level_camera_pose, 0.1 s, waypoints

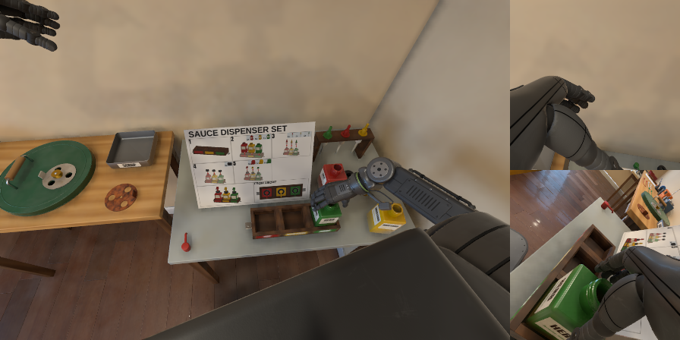R 238 647 295, 0 100 3, -100 0 -9, 81, tips 13 -11 103, 18 89 104, 3 88 106, -10 89 103, -23 88 86. L -308 156 357, 73 58 35, 44 -2 -90, 81, tips 13 10 103, 18 -89 104, 3 -89 105, -11 -90 102, -24 -88 86. Base. Head -20 56. Camera 767, 0 83 56, 100 0 0
R559662324500600503400500491081t500500500i500500500m500500500r500500500l500500500 L423539339573558535544498410081t500500500i500500500m500500500r500500500l500500500 B500500500 E500500

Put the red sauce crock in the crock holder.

R564651336499599517400501492080t499500500i500502500l500501500 E503499
